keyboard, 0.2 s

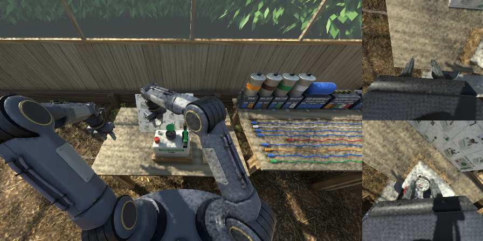R -134 549 455, 1 100 -1, 72 -1 69, 36. L -419 603 390, 0 100 0, 100 0 0, 44. Base. Head 0 49. Camera 797, 0 75 66, 100 0 0

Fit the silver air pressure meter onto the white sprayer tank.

R> a12 f27 w1 x36
